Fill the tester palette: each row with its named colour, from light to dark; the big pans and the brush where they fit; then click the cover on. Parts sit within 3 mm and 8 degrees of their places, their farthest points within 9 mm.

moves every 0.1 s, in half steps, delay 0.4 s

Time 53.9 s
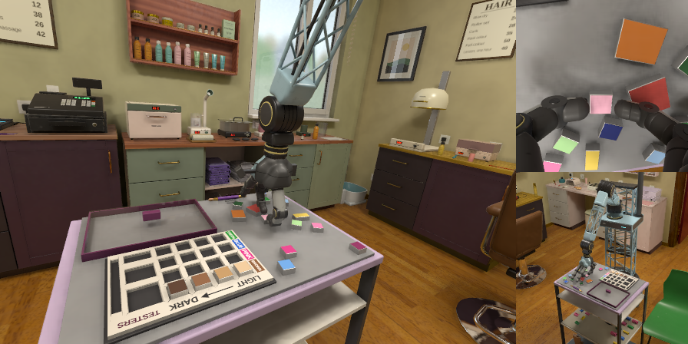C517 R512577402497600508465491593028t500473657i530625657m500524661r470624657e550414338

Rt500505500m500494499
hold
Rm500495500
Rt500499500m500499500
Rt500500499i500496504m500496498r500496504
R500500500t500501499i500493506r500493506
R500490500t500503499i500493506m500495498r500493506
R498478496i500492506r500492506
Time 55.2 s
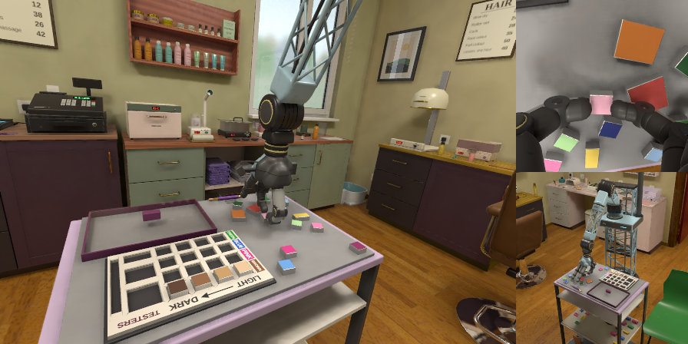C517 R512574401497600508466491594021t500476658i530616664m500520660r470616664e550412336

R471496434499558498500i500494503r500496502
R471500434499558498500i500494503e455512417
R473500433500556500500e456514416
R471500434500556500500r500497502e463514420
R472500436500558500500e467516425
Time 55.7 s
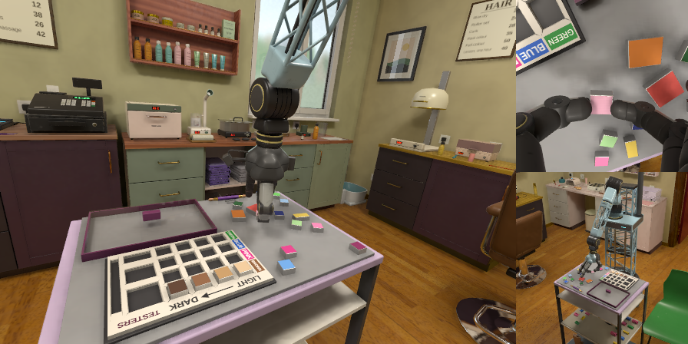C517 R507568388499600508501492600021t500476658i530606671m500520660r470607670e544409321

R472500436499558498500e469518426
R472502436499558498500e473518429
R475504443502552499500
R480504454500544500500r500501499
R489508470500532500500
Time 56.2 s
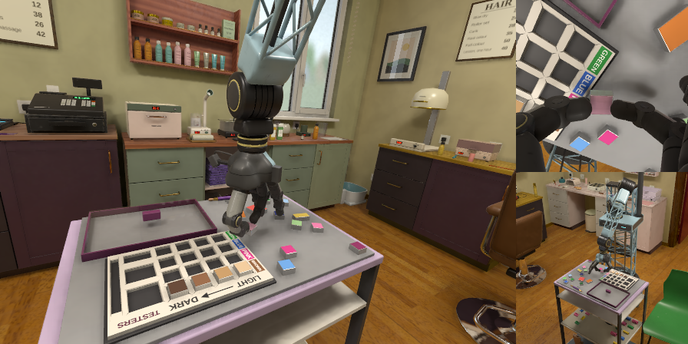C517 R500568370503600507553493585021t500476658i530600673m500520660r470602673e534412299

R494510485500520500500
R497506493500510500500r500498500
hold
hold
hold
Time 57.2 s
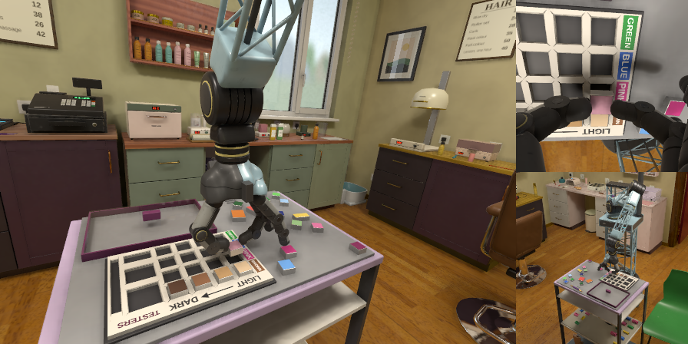C517 R494570356506600504587492550021t500476658i530600673m500520660r470599673e528418283

R500508500i500507496m500498499r500506496
Ri500506496r500505497
Ri500505497r500505497
R501500502r500504498
Ri500503498r500503498
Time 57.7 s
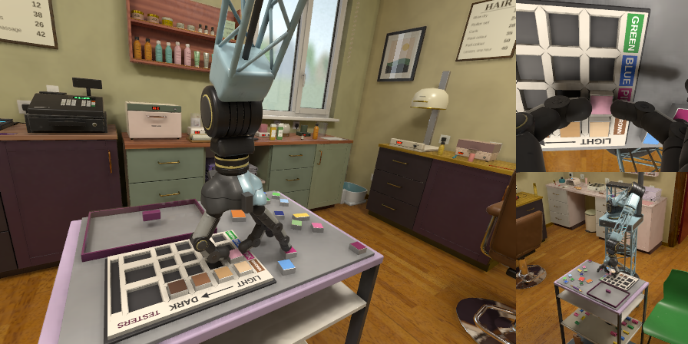C517 R494575356507600504586492550020t500476658i530607670m500520660r470607670e526420285

Rt500501500i500501499r500501499
Ri500499500m500499500r500499501
Rt500499500i500499501m500501500r500498501
hold
Rt500498500m500502500
Rt500497500i500503498m500504500r500504497
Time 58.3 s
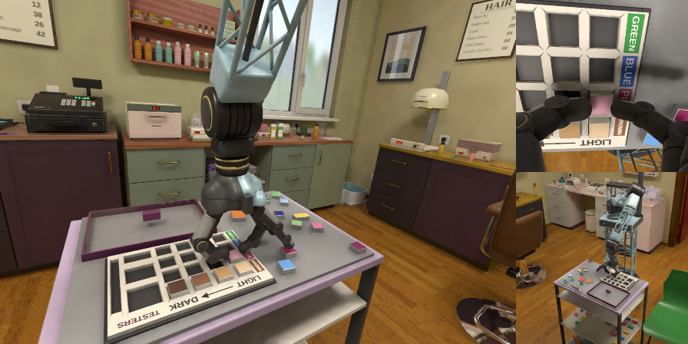C517 R494575356506600504586492550021t500476658i530613666m500520660r470613666e526421285

Rt500498500i500508494r500509494
Ri500509493r500510493
R500498500i500508493r500508493
R503486501r500505496
R510472507500498500500i500503497
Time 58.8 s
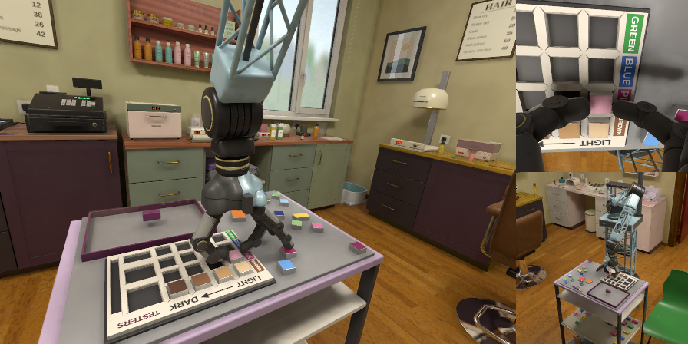C517 R494575356507600504586492550025t500474658i530614666m500523660r470613666e526421285

R531468521498490501500i500502498r500502498
R555474539498482501500
R574486553498468501500i500501499r500501499
R582492558498458501500r500505496
R586496560496452502500r500505496
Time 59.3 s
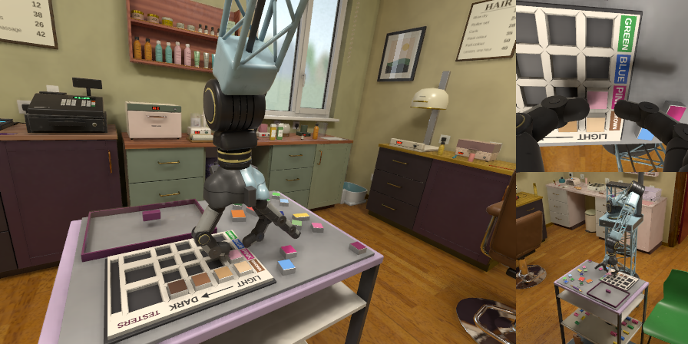C517 R495571357506600504586492551028t500473658i530623658m500524660r470625657e528419285

R588498560496448502500r500503497
R585500559496448502500e553474586
R582500556496450502500e556478582
R579500555498452501500r500503497
R580500557498452501500
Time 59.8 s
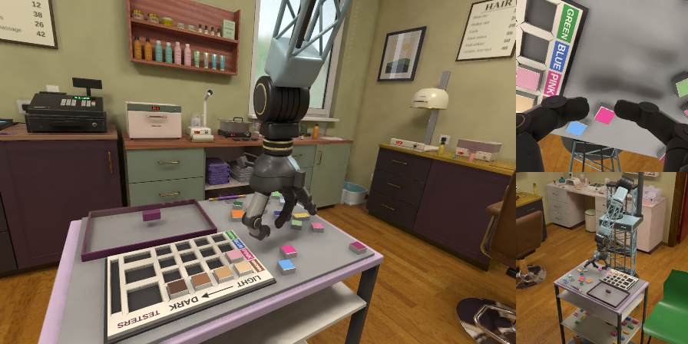C517 R516569372504600504562494578028t500473658i530624657m500524660r470625657e538408303

R573502551496454502500
R564504546496458502500
R548506534498468501500
R528510518498478501500
R512508508500488500500
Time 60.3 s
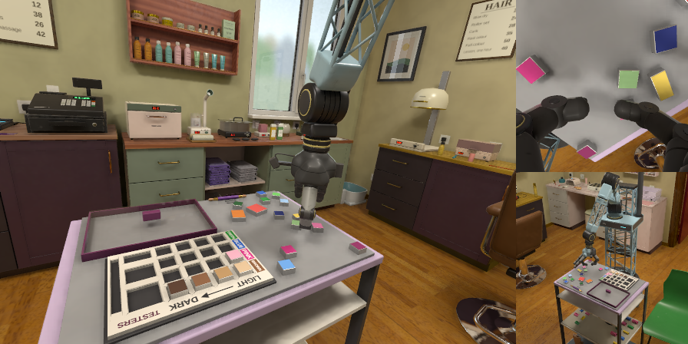C517 R537569388501600503520497598028t500473658i530624657m500524660r470622659e554402326

hold
hold
hold
hold
R499516503
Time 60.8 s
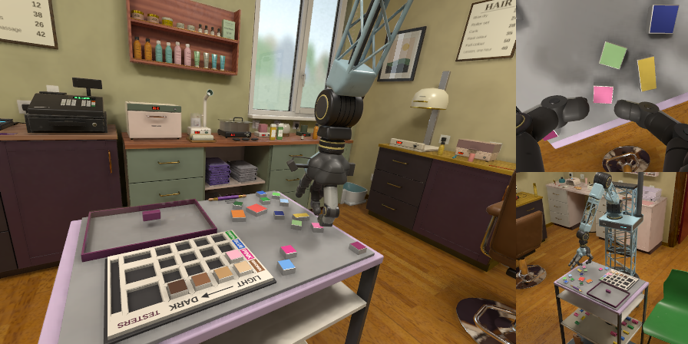C517 R546571394500600502497498600028t500473658i530624657m500524660r470623659e564401339

R498530505
R498532505
R500522500
R501512497
hold
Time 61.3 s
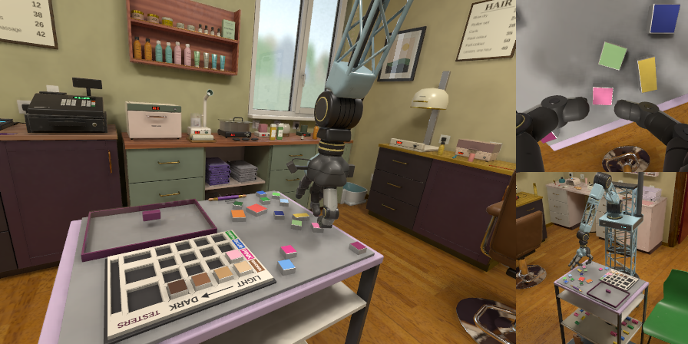C517 R546573395500600502497498600028t500473658i530624657m500524660r470623659e563402340

hold
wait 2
Rt500502500m500498500r500502498
Rt500505500m500495500
Rm500495500
Rt500504500m500495500
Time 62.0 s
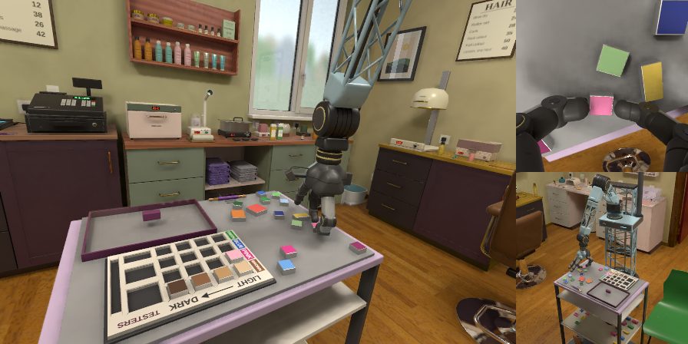C517 R546577395500600502497498600028t500473658i530624657m500524660r470623659e562406343

Rt500499500m500498499
Rt500501499i500496504m500495497r500501499
R500500500i500493506r500496503
R500486500t500503498i500493506m500495498r500494505
R494470496500502500500i500492506r500494505
R474460481500508500500i500492506r500497502
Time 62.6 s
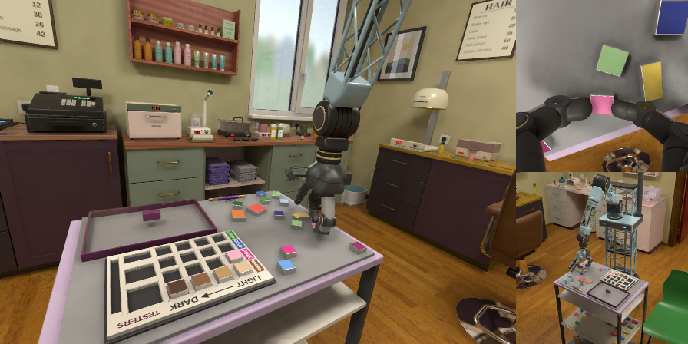C517 R546577395500600502497498600021t500476658i530624657m500521660r470621660e562406343

R450464465500516500500i500492506r500497502
R429474453501528497500t500503499i500492505
R418488444501536497500i500492505r500496502
R414496440503540497500
R416500439503544497500i500493504r500496503
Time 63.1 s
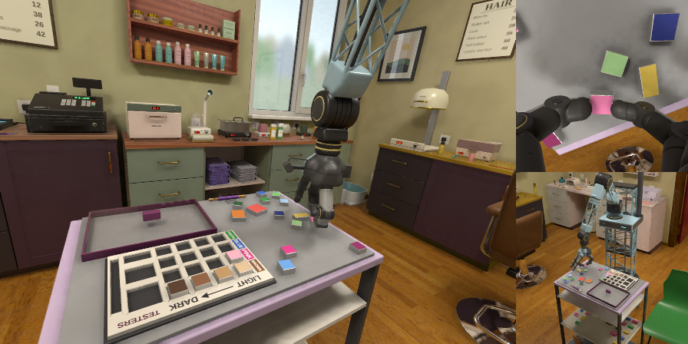C517 R540570391500600502504498600021t500476658i530612667m500520660r470612667e560401335

R414500440504544498500r500494503
R414500440502544499500
R414500440502544499500i500498501r500499501e445530411
R414500440504544498500r500497501
R412500440504544498500
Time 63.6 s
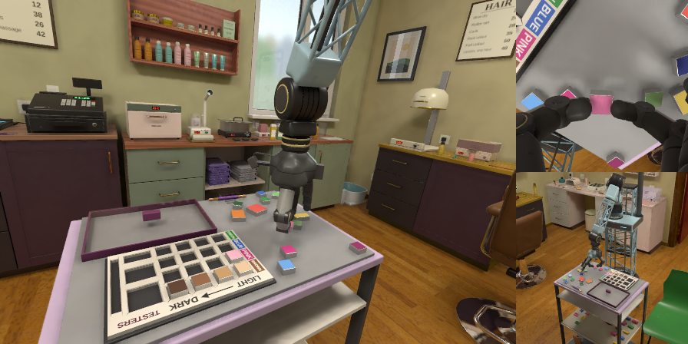C517 R520568376503600503537496593020t500476658i530603672m500520660r470608670e547404316

R416502443502542499500r500501499
R427504449502540499500r500499500
R439506457502536499500
R458508470502524499500
R478510486500514500500
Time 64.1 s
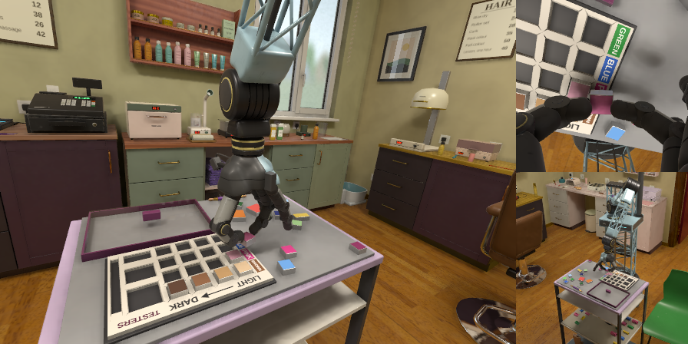C517 R495568358506600504574493567020t500476658i530600674m500520660r470601673e531414288

R491506495501508502500
R497500499501502502500
hold
hold
R501510502
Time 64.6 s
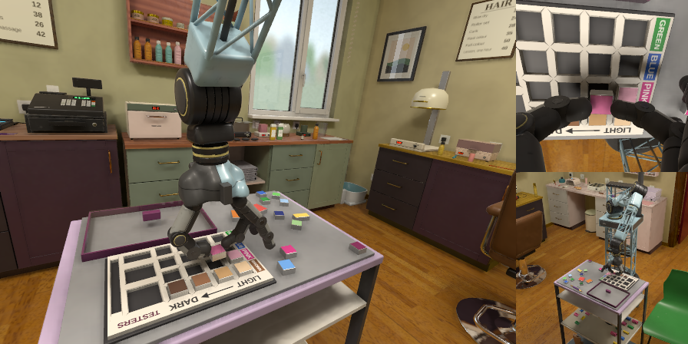C517 R485570351507600503586492550020t500476658i530600674m500520660r470600674e526420280

R500518500i500502499m500497499r500502499
R500522500t500502499i500504498r500504498
R500518500i500506496m500498500r500506497
R502514499i500507496r500507496
R502508499i500507496r500507496
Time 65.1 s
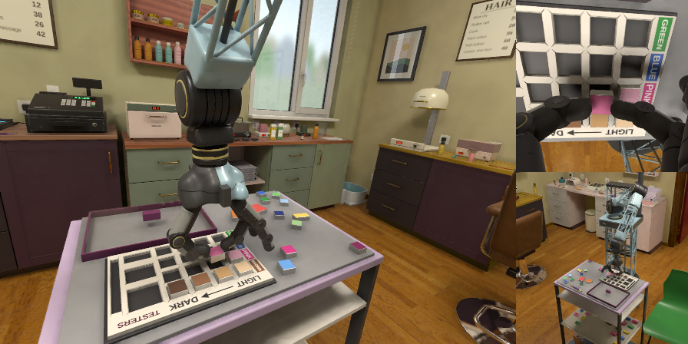C517 R485571351507600504586492550020t500476658i530600674m500520660r470600674e526421280

R500504500i500506497r500506496
Ri500504497r500505497
R500500500i500503498
Rr500503498
Ri500502498
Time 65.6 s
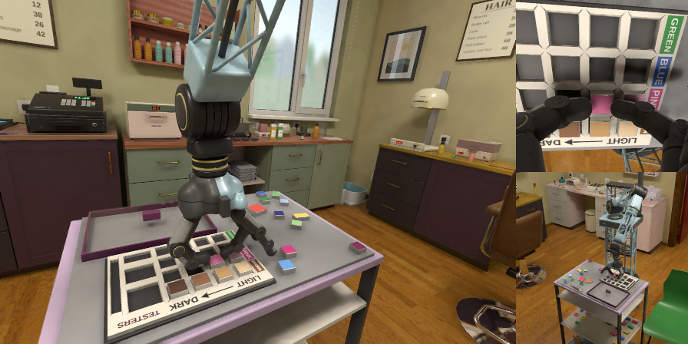C517 R485575351507600504586492550020t500477658i530610668m500520661r470609668e524424281

Ri500501499r500502499
Rt500501500m500499500r500501500
Rt500499500i500500501m500499500r500499501
Rm500501500
Ri500499501r500499500
Rt500498500m500502500r500499500
Rt500498500m500503500
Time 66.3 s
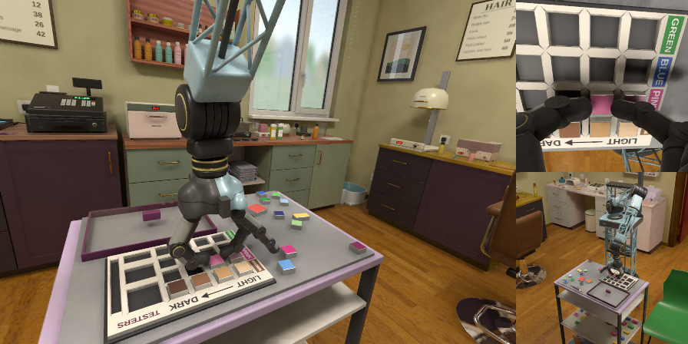C517 R485575351507600504586492550020t500477658i530614665m500520661r470615665e524424281

Rt500498500i500501499m500503500
Ri500501499m500504500
Ri500501499r500501500
Ri500500499
R503492501i500500499m500502501
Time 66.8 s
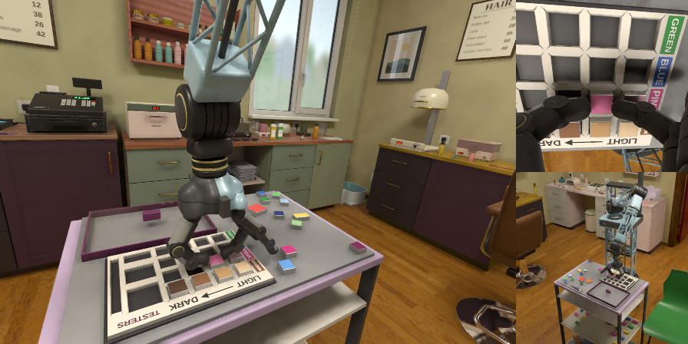C517 R485575351507600504586492550024t500475658i530610669m500522661r470612667e524424281

R505478502i500501499m500502501
R521470508i500512491m500501500r500503497
R549472516498502501500i500516489m500500499r500507494
R573480527499506503500m500499499r500509493e525462522
R589488533499508503500r500508493
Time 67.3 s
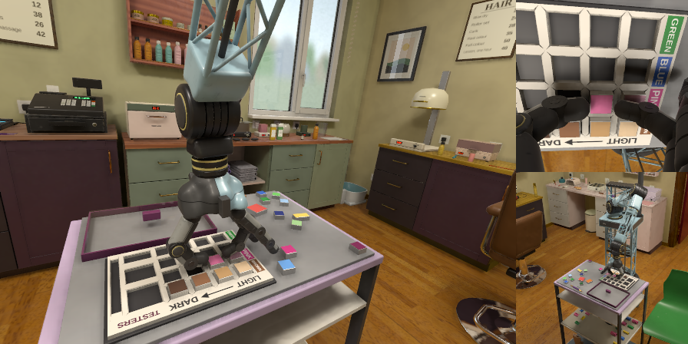C517 R485574351507600504586492550028t500474658i530603673m500525661r470613666e525422281

R593496533499508503500i500505496r500505496
R596500534497508503500i500505496r500502498
R588502531497508503500i500505496r500504496
R578502527499506503500i500505496
R556506519498506501500i500504496
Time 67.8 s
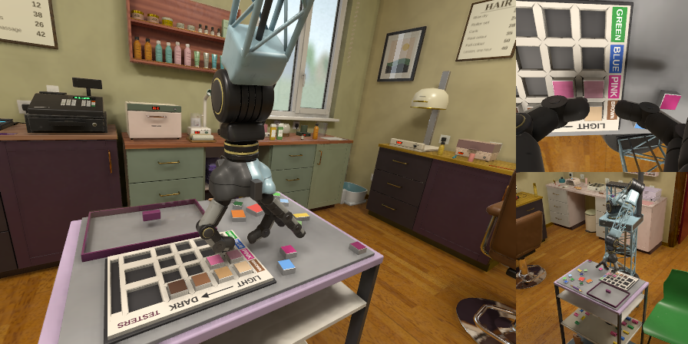C517 R499569356505600503588494547028t500474658i530617664m500525660r470623659e531414285

R534508513498506501500i500503497r500503497
R518510507i500503497
Ri500505496
Rr500503497
Ri500503497
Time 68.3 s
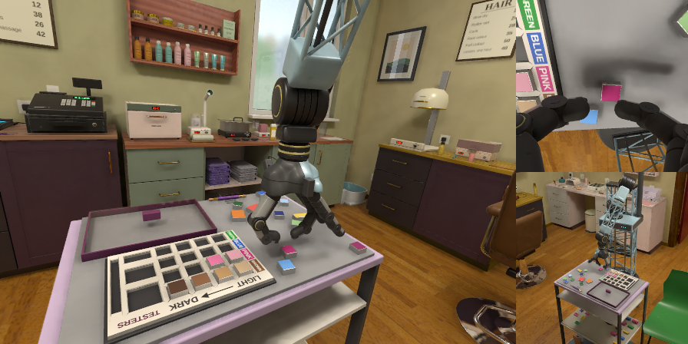C517 R521570364502600501591498541028t500474658i530622659m500525660r470621660e538406300

hold
R498508501r500503497
R499522503
R499530503r500503497
R501528502r500503497
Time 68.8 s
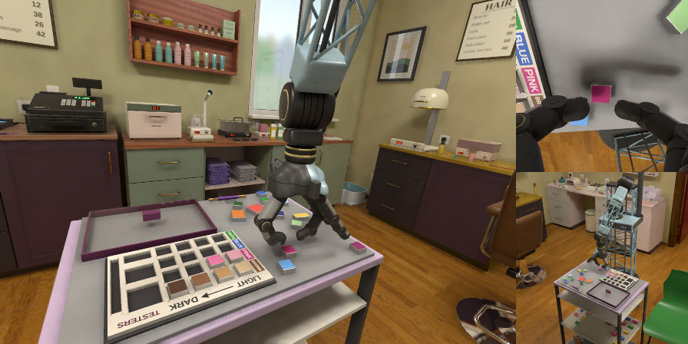C517 R523571365502600501592498540028t500474658i530625657m500525660r470620661e539407302

R500518500r500503497
Rr500507494
R500500500
Rr500507494
hold
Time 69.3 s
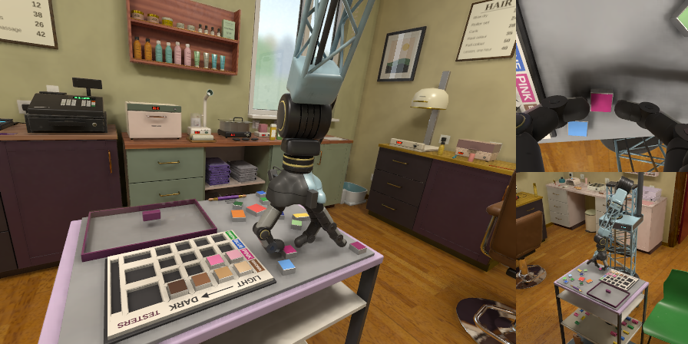C517 R523576365502600500592498540028t500474658i530625657m500525660r470618663e537410305

Rt500503500m500496500
Rt500505500m500495500
Rm500495500
Rt500504500m500495500
Rt500499500i500499501m500498499r500499500
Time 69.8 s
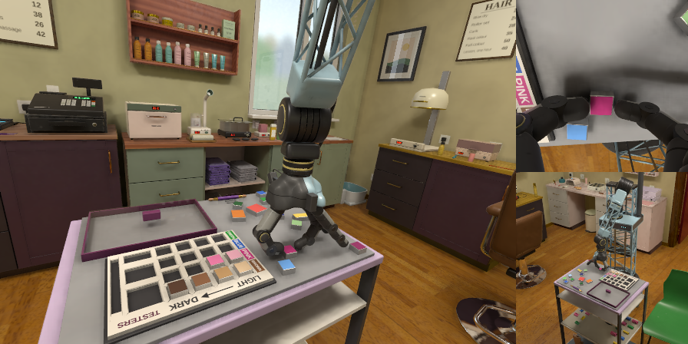C517 R523577365502600501592498540028t500474658i530625657m500525660r470624657e536411305

Rt500501498i500493506m500495497r500496503
R500494500t500501498r500493506
R497478499t500503498i500493506m500495498r500492506
R484466494i500492506r500492506e502486466
R460460483500498500500i500492506r500492506
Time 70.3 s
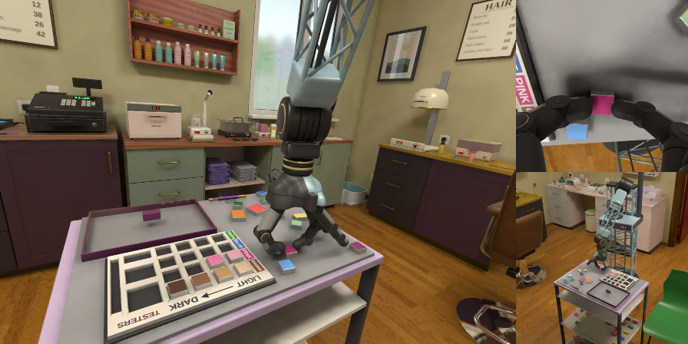C517 R523577365502600501592498540021t500477658i530624657m500520660r470623658e536411305

R434468474501496497500i500492506r500492505
R418480468503494497500t500503499i500492505r500492505
R409492463501494497500i500494504r500492505
R405498463501494497500r500492504
R405500463501494497500i500496502r500494504
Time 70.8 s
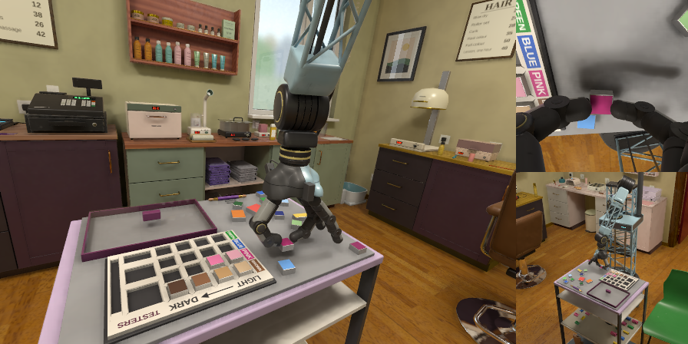C517 R519571364502600501592498540021t500476657i530614666m500520660r470614665e537408299

R406502461501494497500
R412502465501494497500e472538456
R423504470502494499500i500497501
R444508477502494499500
R468510486
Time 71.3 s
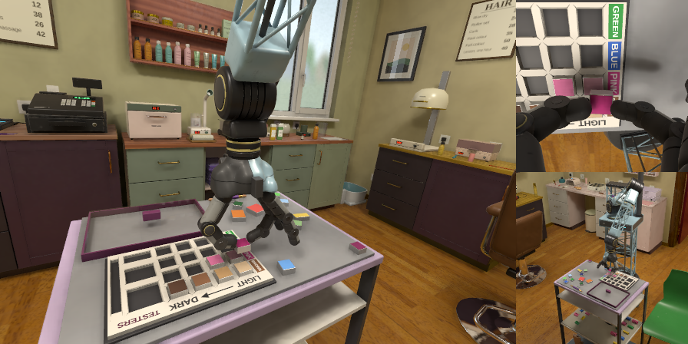C517 R492568353505600502589494545021t500476658i530604672m500520660r470602673e529417281

R487508495500498500500
R495504498
hold
hold
hold
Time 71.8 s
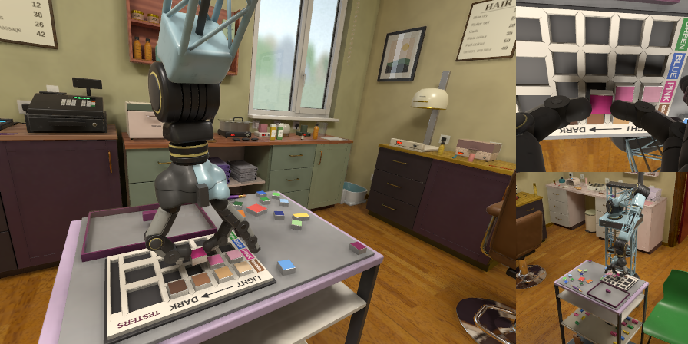C517 R477569346507600504587492549021t500476658i530600673m500520660r470601674e524423275

R500508500i500501500m500497499r500501499
R500516500t500502499i500503499r500503498
R501520502500498500500i500505497m500498499r500505497
R501518502i500506497r500506496
R500514500i500506496r500507496
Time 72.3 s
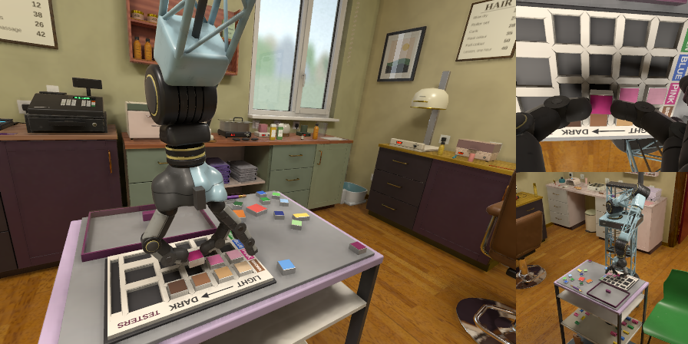C517 R476570346507600504587492550021t500476658i530600673m500520660r470601674e524424275

R500510500i500506496r500506496
Ri500505497m500498500r500505497
Ri500505497r500504497
Rr500503498
Ri500502499r500503498
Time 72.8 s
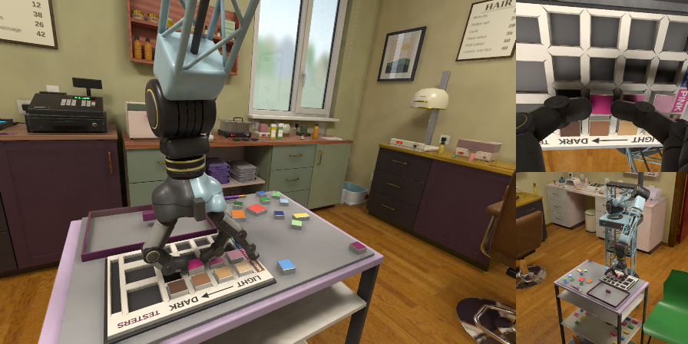C517 R476575346507600504586492550021t500476658i530608670m500520660r470608669e522427277

Ri500501499m500499499
Rt500501500i500499500r500499500
Rt500499500m500501500r500498501
hold
Rt500498500m500502500
Rt500497500i500505497m500504500r500505497
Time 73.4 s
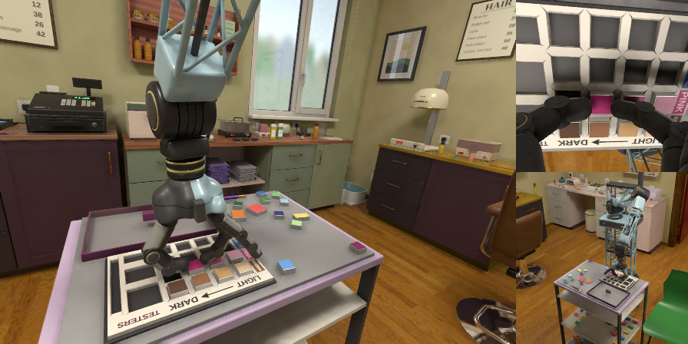C517 R476575346507600504586492550021t500476658i530614666m500520661r470613666e522427277

Rt500498500i500508495r500509494
Ri500508494r500508494
R502498499i500504497
R504486500
R512472503i500501499r500502499
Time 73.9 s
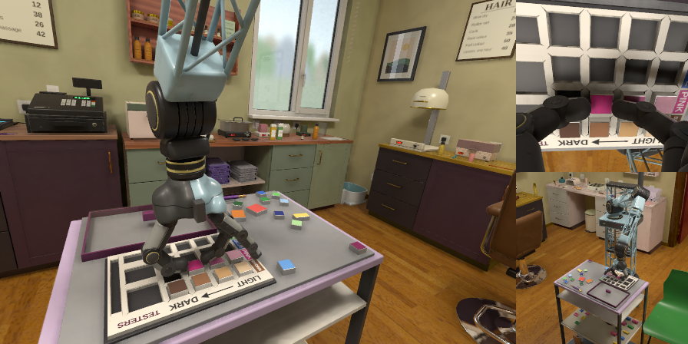C517 R476575346507600504586492550025t500474658i530615664m500522660r470614665e522427277

R541468513i500502498r500503498
R569476522500502500500r500503498
R592486529498502501500i500503497r500502498
R602494529e531458535
R608498531498502501500r500502498e532460538
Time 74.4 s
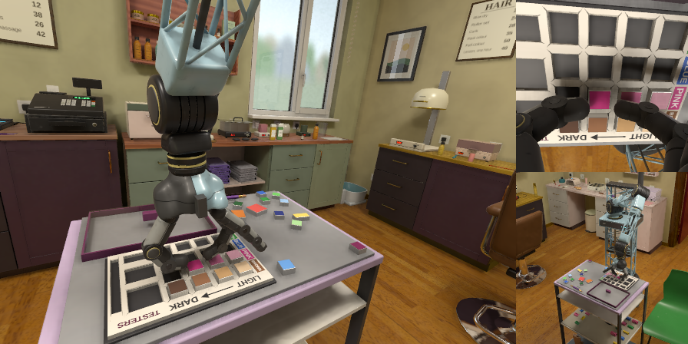C517 R477572346507600504586492550027t500474657i530621660m500524660r470621660e524424276

R605498530499502503500i500501499e533462545
R605498530r500504496
R606498532500502500500
R606500532498502501500
R605500530r500504496
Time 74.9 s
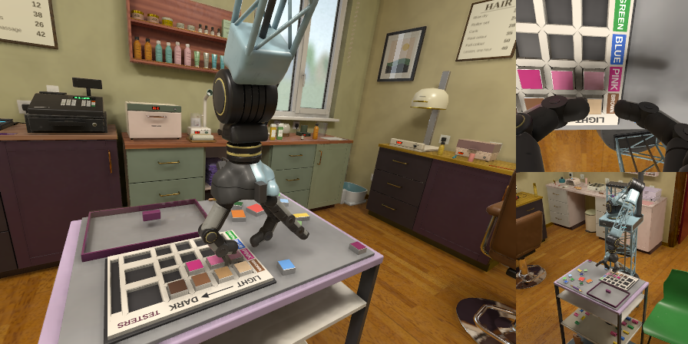C517 R501569354505600503587494549028t500474658i530624657m500524660r470622660e532413285

R608500531498502501500r500503497
R607500529
R606500532
R603500531498502501500
R591502528
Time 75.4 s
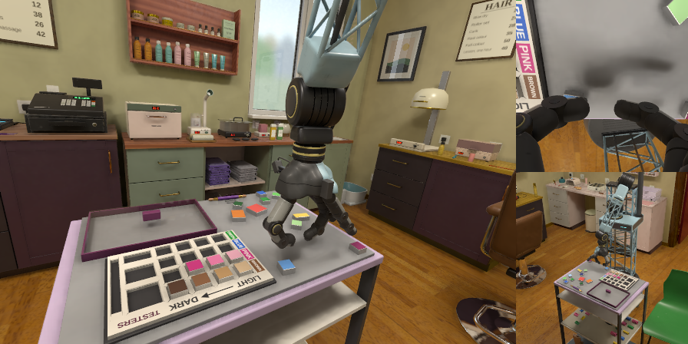C517 R533569363503600502587496548028t500474658i530624657m500524660r470622660e545401305

R577504521498502501500r500503497
R550508515
R527510508
R512508503500500500500r500503497
hold
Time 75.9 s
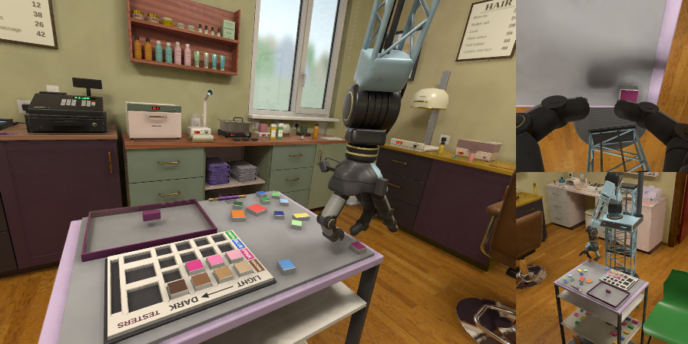C517 R559569372502600501588498547028t500474658i530624657m500524660r470621660e559396323

hold
Rr500503497
R500502500
R501514502r500503497
R502528504r500503497
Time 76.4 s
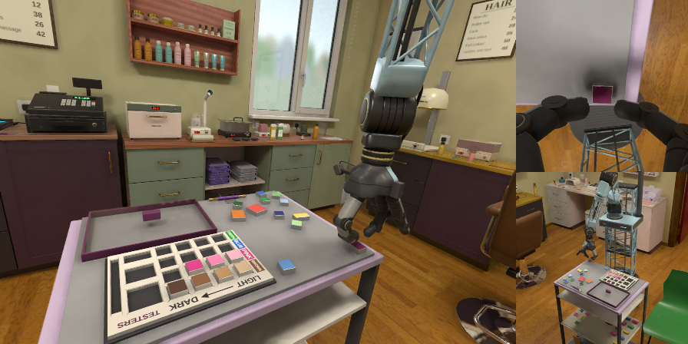C517 R565571373502600500588498547028t500474658i530624657m500524660r470619662e561396327

R502530504500502500500r500503497
R500524500
Rr500505496
R500504500r500506495
hold
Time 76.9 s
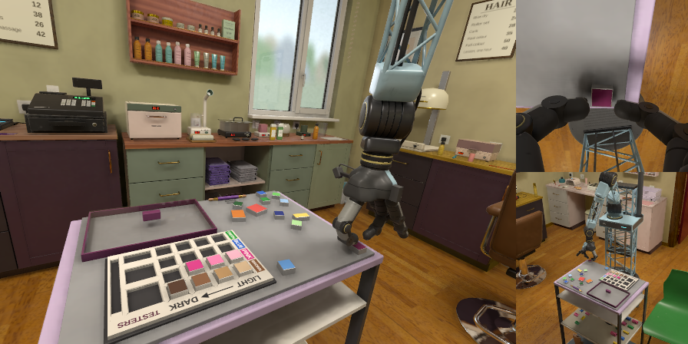C517 R565574374502600500588498547028t500474658i530624657m500524660r470617664e560398330

Rr500505496
R500498500t500502500m500498500r500506494
Rt500505500m500495500
Rm500495500
Rm500495500
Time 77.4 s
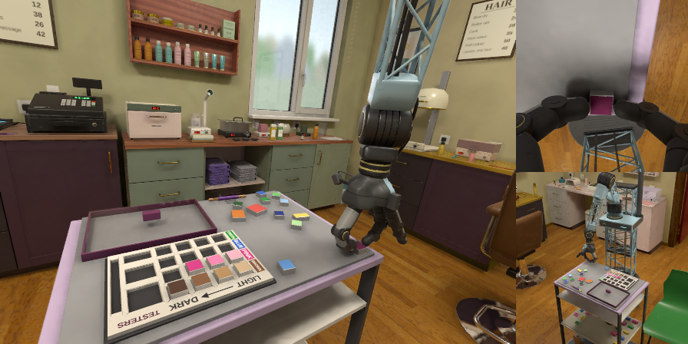C517 R565577374502600500589498546028t500474658i530624657m500524660r470618663e560400333

Rt500499500m500498499
Rt500501499i500496503m500495498r500498502
R500500500i500493506m500495497r500495504
R498486501t500503498i500492506m500495498r500493506e494492481
R492468497i500492506r500492506e492482462
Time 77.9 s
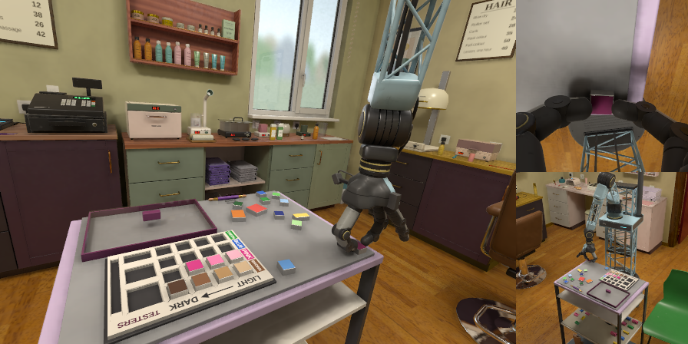C517 R565577374502600501589498546021t500477658i530624657m500521661r470624657e560400333

R466460487i500492506r500492506e491476445
R439462481501498497500i500492505r500492506e479482433
R414474474t500503499i500492505r500493505e456498421
R399488468503498497500i500492505r500492505e442512418
R395498465r500492505e439522422
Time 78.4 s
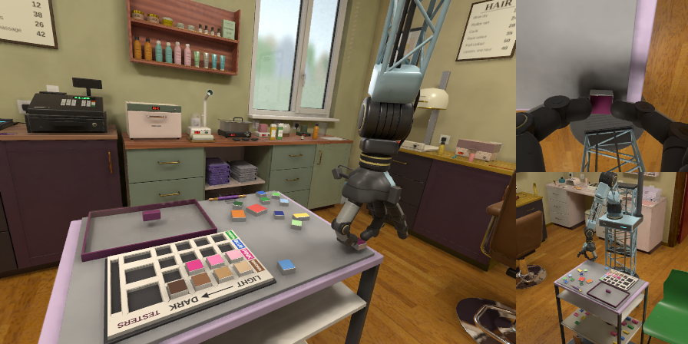C517 R564572373501600501589498546021t500476658i530615664m500520660r470617663e560398329

R396500467501500497500i500495503r500493504e443526427
R396500467501498497500i500495503r500494504
R396500467501498497500
R396500467
R396502467502498499500
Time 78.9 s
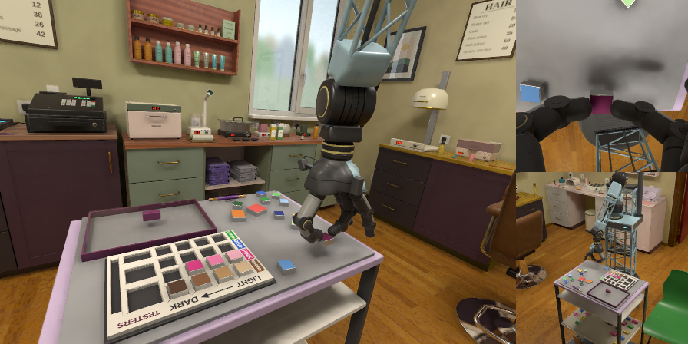C517 R536568364504600502588495547020t500476658i530604671m500520660r470604671e546400305

R396500467504498498500
R395500465
R395500465501500497500
R397500469501498497500
R396502467
